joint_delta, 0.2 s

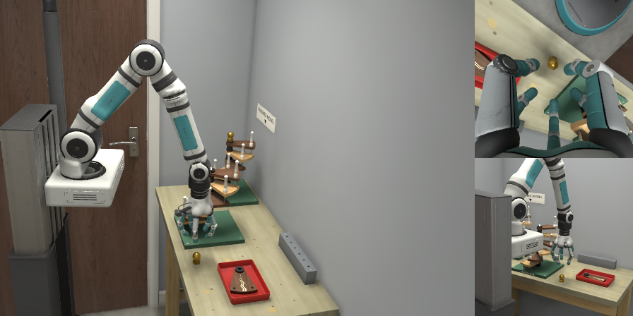R joints 1 30 130 3 20 -85, 449 0 114, 0 2 -100, 16 99 2, 68, tips 0 -49 147, 37 -12 147, 22 31 147, -23 31 147, -37 -12 147. Torso joints 799. Base. Camera 409 -1472 1017, 10 92 -38, 99 -8 7

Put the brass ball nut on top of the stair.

R495577480484442454487t500511500i496502500m497496500r503495500l504502500 B500500500
